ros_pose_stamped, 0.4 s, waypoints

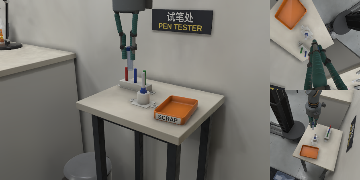R 525 -367 177, 0 0 -100, -99 -14 0, 20. Camera -110 -878 362, 74 57 -35, 61 -79 -2
pose: {position: {x: 0.5250, y: -0.3666, z: 0.1772}, orientation: {x: -0.756, y: 0.654, z: 0.001, w: 0.001}}
gripper: {position: 0.0200}

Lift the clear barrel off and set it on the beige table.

pose: {position: {x: 0.4991, y: -0.3442, z: 0.1263}, orientation: {x: -0.660, y: 0.751, z: 0.002, w: -0.001}}
gripper: {position: 0.0120}
